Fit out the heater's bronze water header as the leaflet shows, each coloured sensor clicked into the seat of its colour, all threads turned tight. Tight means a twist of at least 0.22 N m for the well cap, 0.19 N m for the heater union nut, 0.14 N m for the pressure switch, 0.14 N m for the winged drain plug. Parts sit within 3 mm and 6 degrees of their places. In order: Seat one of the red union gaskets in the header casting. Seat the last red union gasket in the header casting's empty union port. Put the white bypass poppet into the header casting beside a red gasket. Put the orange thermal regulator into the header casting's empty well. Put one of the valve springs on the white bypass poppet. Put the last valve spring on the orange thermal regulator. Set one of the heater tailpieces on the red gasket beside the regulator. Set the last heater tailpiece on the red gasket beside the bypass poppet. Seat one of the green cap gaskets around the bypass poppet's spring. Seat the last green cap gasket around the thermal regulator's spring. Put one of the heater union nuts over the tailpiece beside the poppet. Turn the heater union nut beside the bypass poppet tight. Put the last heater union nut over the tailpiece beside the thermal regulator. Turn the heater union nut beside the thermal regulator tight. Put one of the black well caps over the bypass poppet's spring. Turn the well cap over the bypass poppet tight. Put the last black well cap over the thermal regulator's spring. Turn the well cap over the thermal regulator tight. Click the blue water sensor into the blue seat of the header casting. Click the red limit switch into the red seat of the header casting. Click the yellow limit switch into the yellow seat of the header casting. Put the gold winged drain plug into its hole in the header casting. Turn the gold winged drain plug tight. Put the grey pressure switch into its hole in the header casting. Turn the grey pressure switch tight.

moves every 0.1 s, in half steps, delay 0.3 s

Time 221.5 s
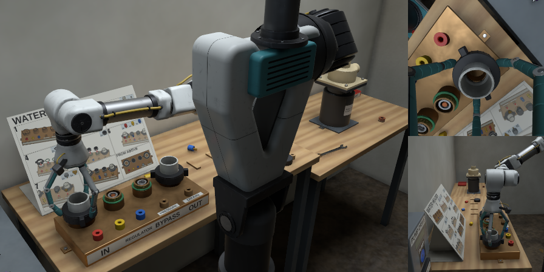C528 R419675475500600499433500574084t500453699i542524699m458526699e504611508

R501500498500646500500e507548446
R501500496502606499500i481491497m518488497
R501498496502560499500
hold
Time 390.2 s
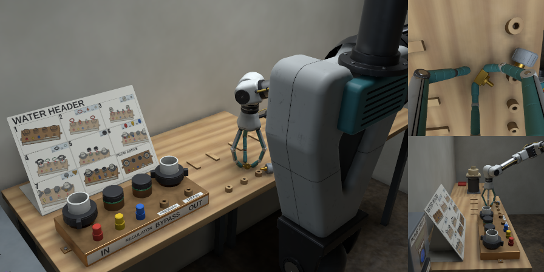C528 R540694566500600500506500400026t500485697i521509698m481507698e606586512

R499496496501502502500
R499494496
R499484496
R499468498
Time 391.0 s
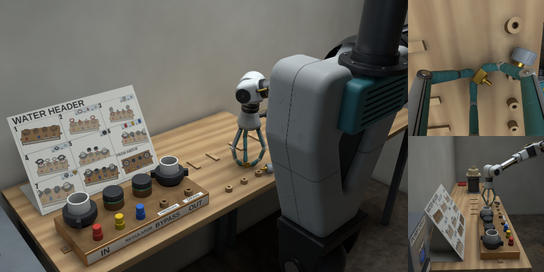C528 R539692566499600500505500400022t500488696i521507698m481504698e607586512

R501454496
R501474496
hold
R499494498
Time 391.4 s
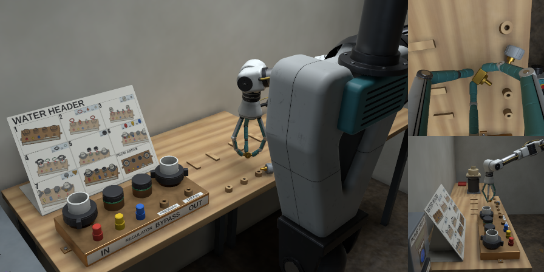C528 R540681566499600500505500400022t500488696i521507698m481504698e611581512

hold
hold
hold
hold
R501494496
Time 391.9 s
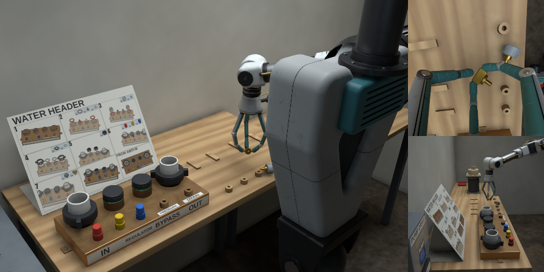C528 R540679566499600500505500400022t500488696i521507698m481504698e611580512

hold
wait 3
R493494483503530510500
R485492471504560522500e548492486
R479490458503586532500
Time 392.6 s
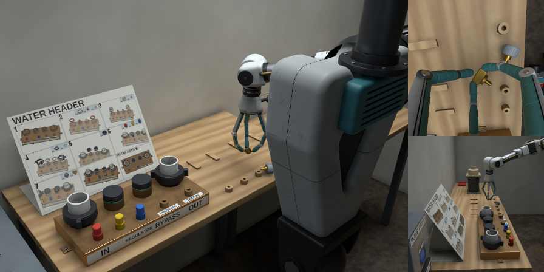C528 R540679566499600500505500400022t500488696i521507698m481504698e612580512

R478488452500598537500
R475488451493602542500
R473488450488602545500
R473488450483602549500
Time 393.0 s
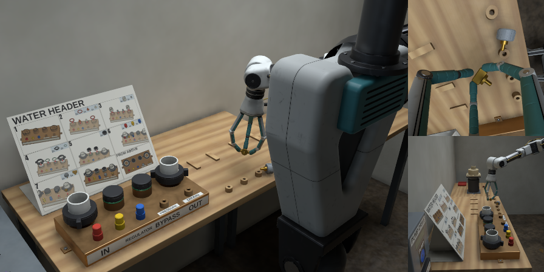C528 R536678561486599505466500406022t500488696i521507698m481504698e621579510

R473488450479600550500
R475490449473598550500
R473490451469594551500
R473490451463592552500
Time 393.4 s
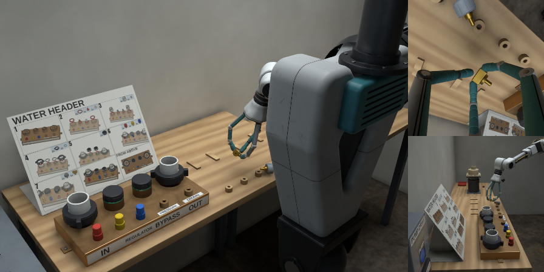C528 R531676554466593512423480439022t500488696i521507698m481504698e632579504

R473490451460590555500
R473492450454586557500
R473492450450582558500
R476494453450574556500
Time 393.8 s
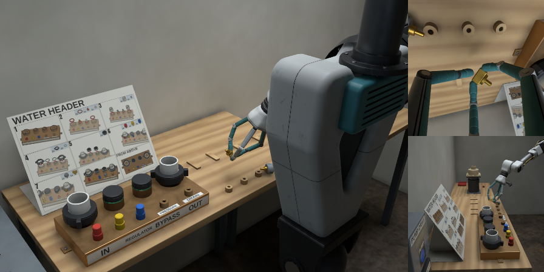C528 R525674547448584518414449490022t500488696i521507698m482504698e640579499

R476494455451566554500
R476494455449560554500
R475494455445556555500
R475496455441556557500
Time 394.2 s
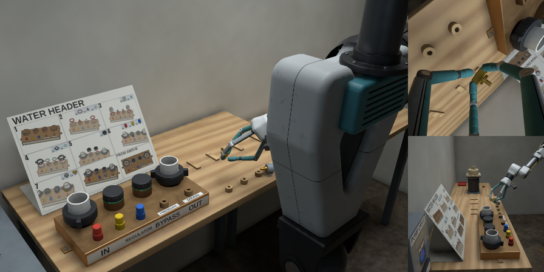C528 R520672541433571523440430539022t500488696i521507698m481504698e646584493

R477496457436556560500
R479496456431556564500
R479496456427552565500
R477496457423548566500
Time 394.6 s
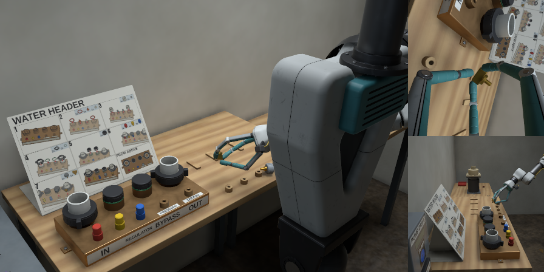C528 R514671534421555526480436574022t500488696i521507698m481504698e650599480

R473496456421542567500
R470496455420536569500
R468496455418530570500
R468496453416524570500
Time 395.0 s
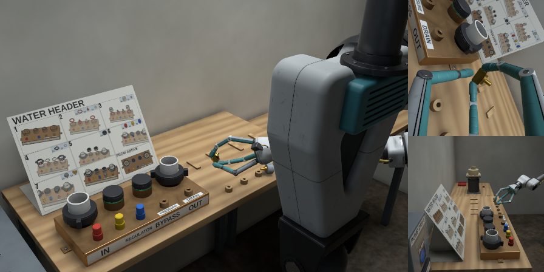C528 R510669527412536530521474594022t500488696i521507698m481504698e649618460

R468498453414518569500e479524483
R468500453414514569500e478516504
R466500454414508569500e476510526
R466500456414502571500e471506544
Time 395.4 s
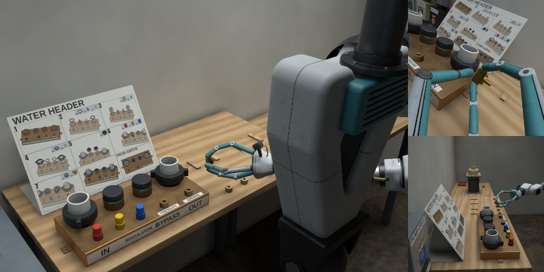C528 R505668521407517531535523591022t500488696i521507698m481504698e646624452

R466502456414496569500e461506553
R466502456416488568500e450512552
R466504456416482568500
R467510458423480564500
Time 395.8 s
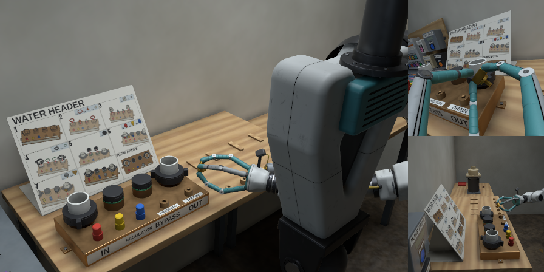C528 R499666513406492532515578561022t500488696i521507698m481504698e640628455

R473520464441482548500
R482524474463488531500
R491518484
hold
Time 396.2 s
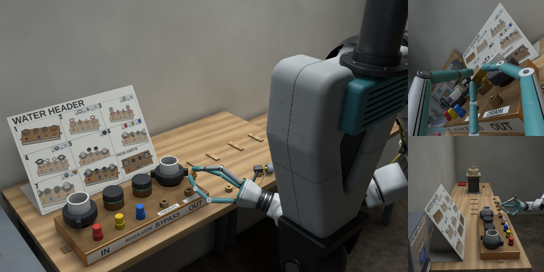C528 R494667507409473531479595521022t500488696i521507698m481504698e630632461

hold
hold
R499498496500500500500
R499496498
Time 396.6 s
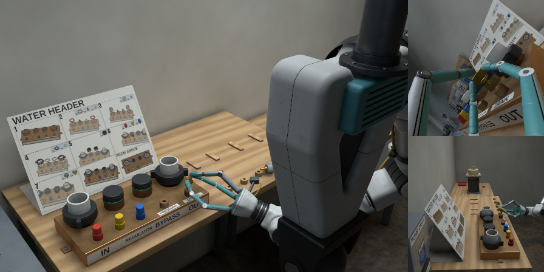C528 R493670505410469531472595513022t500488696i521507698m481504698e626634461

Re507504502
Re512510505
Re518516505
Re523522506
Re524526505
Re526530505
Re528532504
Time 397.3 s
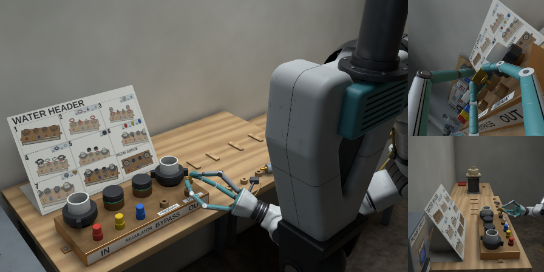C528 R493670505410469531472595513022t500488696i521507698m481504698e627635461

Re528534504
Re526534505
Re524532505
Re520528505
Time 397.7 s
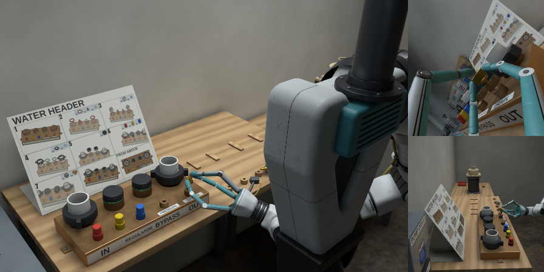C528 R493670505410470531472595513022t500488696i521507698m481504698e632642462

R499498496e516524504
Re511518503
hold
hold
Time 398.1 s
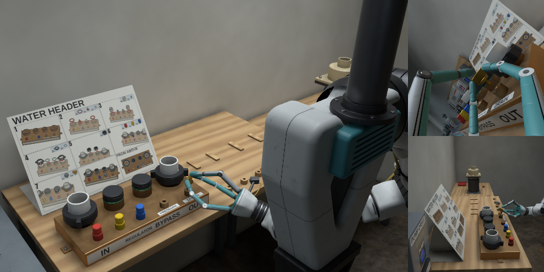C528 R493669505410469531472595513022t500488696i521507698m481504698e635646462

hold
hold
R496506499502502499500
R494512502506502498500
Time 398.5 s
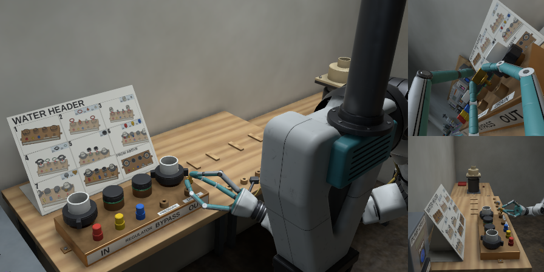C528 R493669505410469531472595513022t500488696i521507698m481504698e636648462

R494514502
R496514499
R498512499
R499510498
R501508498
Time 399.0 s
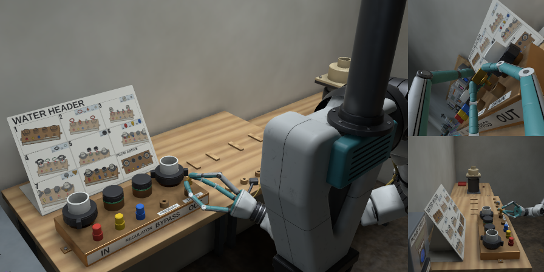C528 R492671505410469531473595516022t500488696i521507698m481504698e634649462

R503508497
R503506495
R501504496
hold
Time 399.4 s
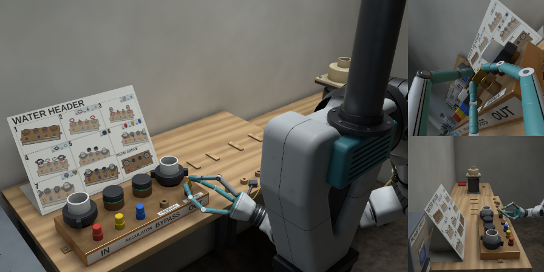C528 R492673506410469531473595516022t500488696i521507698m481504698e634650462

hold
hold
Rm514498496
Rt500495502i490499498m509501498
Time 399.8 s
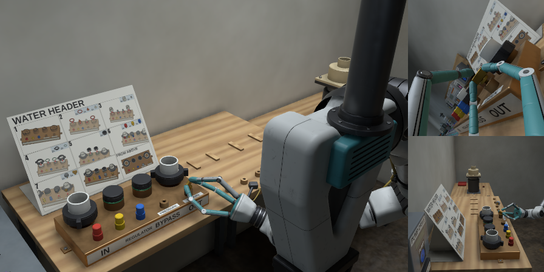C528 R492674505410469531473595516022t500488696i521507698m481504698e633650462

Rt500487503i499504500m500506500
Rt500483503i504508501m493510501
Rt500487502i505508501m492511501
R499500498t500494501i505507501m493508501
Ri502502500m497502500
Rm500499500
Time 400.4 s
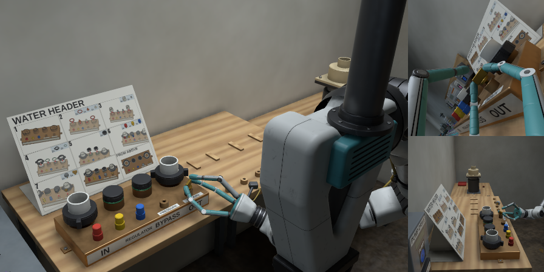C528 R492674505410469531473595516035t500476699i523510699m479509699e634650462

Ri500499500m501499500
R499496498i500499500
R499492498
R499474496
R501452496
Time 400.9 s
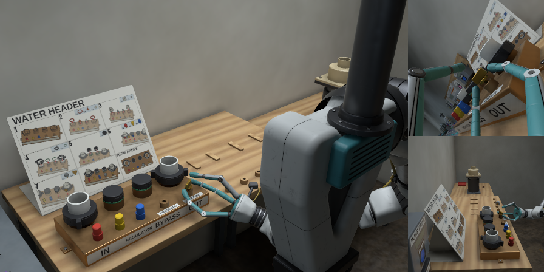C528 R492675505410469531473595516048t500470700i527516699m473515699e633650462

R501420498
R499398498
R499390498
R499394496
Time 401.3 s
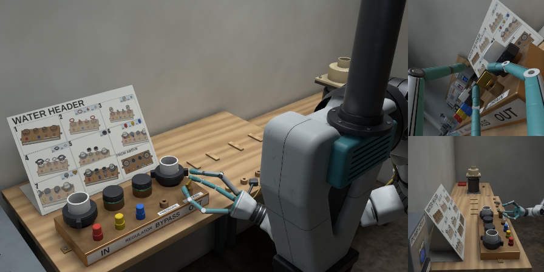C528 R492668505410469531473595516048t500470700i527515699m474515699e636648462

R501410496
R501430496
R499456496
hold
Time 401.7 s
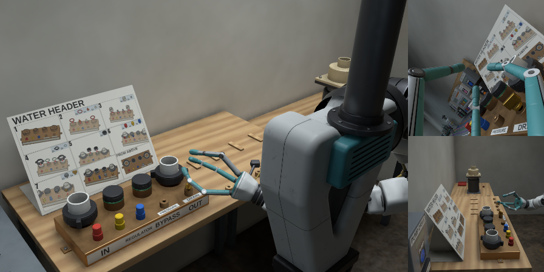C528 R492652505410469531473595516048t500470700i527515699m474515699e642645461

hold
hold
hold
hold
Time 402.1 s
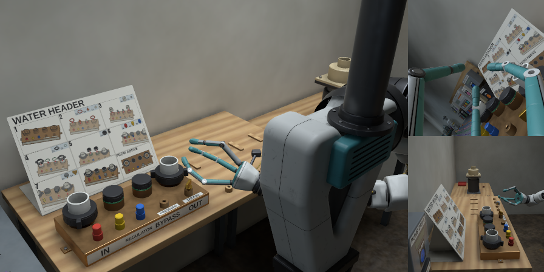C528 R492647505410469531473595516048t500470700i527515699m474515699e643644460

R495498497
R488498495501498498500
R479500493501494496500
R469502492502492493500
R460504491504488491500
R449504488505486488500
R442502486506484486500
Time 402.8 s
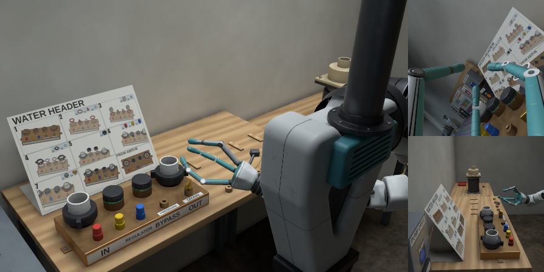C528 R490647505409470529474595516048t500470700i527515699m474515699e641645461

R435504484506480484500e467498545
R428504481507478479500e461494553
R425506478510476476500
R422504475511474474500
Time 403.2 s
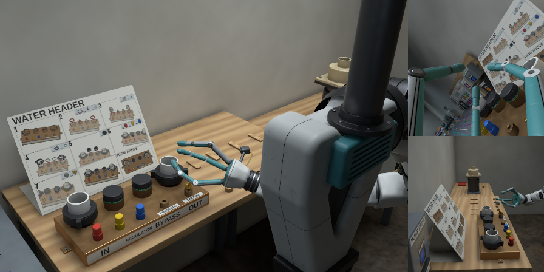C528 R482648503406475522479596516048t500470700i527515699m474515699e636646465

R421504471513470473500
R422504468514468471500
R427504469518468468500e442470581
R430504468521466465500e441468576
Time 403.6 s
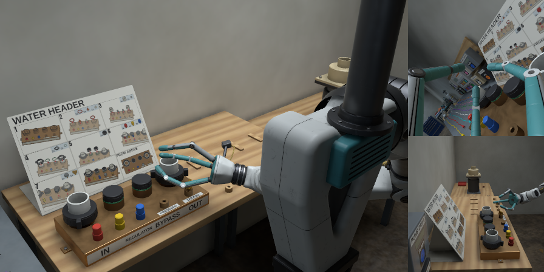C528 R471650500402485510487597518048t500470700i527515699m474515699e630647471

R438502466523464464500e437462577
R444500464527462463500e434452582
R455498465529462463500e434444582
R465496464533462463500e435438579
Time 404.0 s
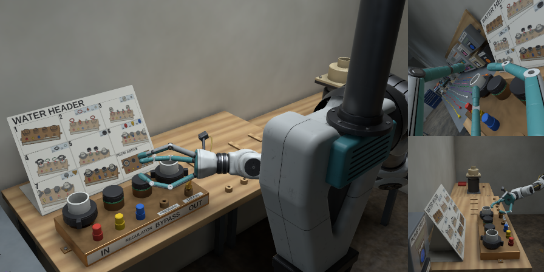C528 R457653493401504489501596527048t500470700i527515699m474515699e617643485

R475494464535460463500e436432575
R485492463537460464500e435426571
R496492464540458465500e437420568
R507492467542456467500e439416563
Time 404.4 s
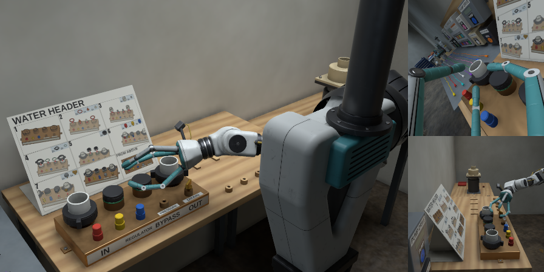C528 R450655487408527472512589544048t500470700i527515699m474515699e606634498

R517492474544456466500e442412558
R527490484544458466500e447408553
R534488494544458466500e451404547
R542486507544460466500e454402542
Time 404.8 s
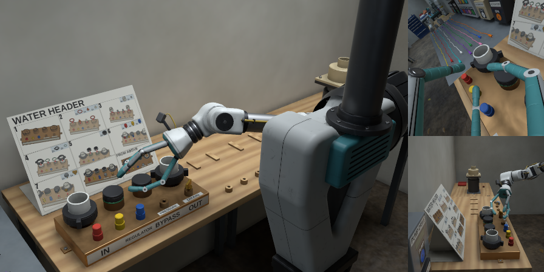C528 R450656481423551461515574566048t500470700i527515699m474515699e596622508

R549484517544462466500e461402536
R555480526542466467500e470402532
R559476533542468467500e472402527
R562472540541470467500e477406521
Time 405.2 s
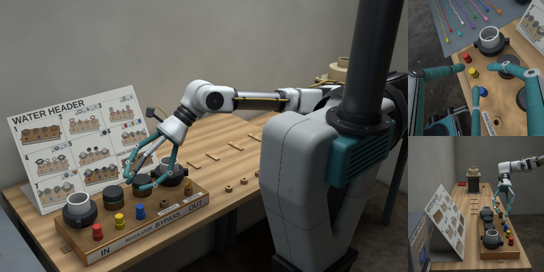C528 R456656480441571460511555583048t500470700i527515699m474515699e590610514

R563468544538474466500e480408516
R561464547534476467500e481410512
R560462547531480470500e488420508
R558460548529482471500e489422505
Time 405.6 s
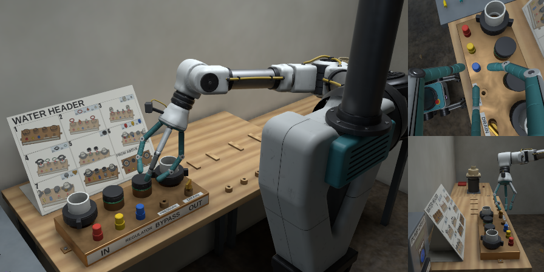C528 R468654487465589472501530595048t500470700i527515699m474515699e584591519

R555460545526484474500e492432502
R551460539524486476500e498436501
R545462535521488479500
R540466530517490480500e498456501
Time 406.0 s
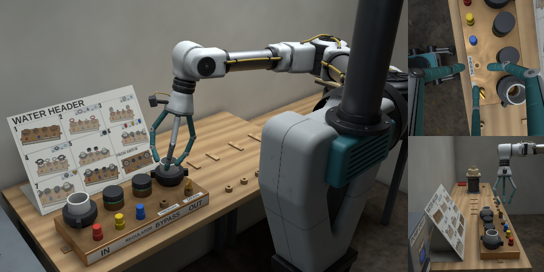C528 R479648496483597485493514599048t500470700i527515699m474515699e582578520

R532472524514494483500e499464498
R525476520511496486500e499468498
R518480511508496491500
R512486505505498494500
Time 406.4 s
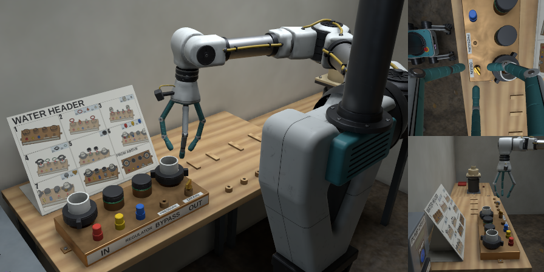C528 R488643503495600496488504599048t500470700i527515699m474515699e582570520

hold
hold
R499498498
hold
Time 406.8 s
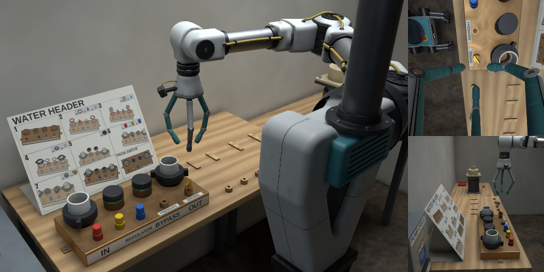C528 R491640506499600500486500599048t500470700i527515699m474515699e582567520

hold
R499512496
R499530496
R501554496
R499570498
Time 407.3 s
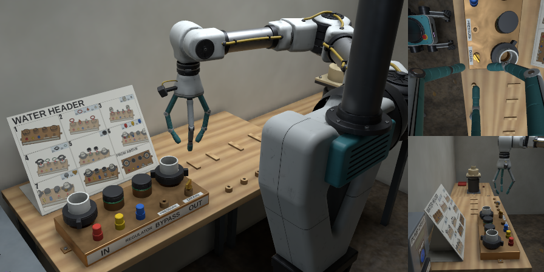C528 R491641506500600500486500599048t500470700i527515699m474515699e581567520

R499582498
R499588498
R499592496e498540501
R501590496e502544499
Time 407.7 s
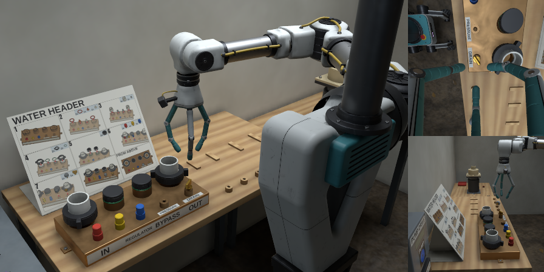C528 R491651506500600500486500599048t500470700i527515699m474515699e581573520

R501586498e498540499
R501578498
R501562498
R501546496
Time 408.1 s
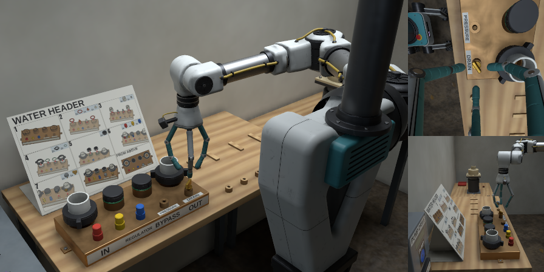C528 R491666506500600500486501599048t500470700i527515699m474515699e580579520

R499526498
hold
hold
R499498496
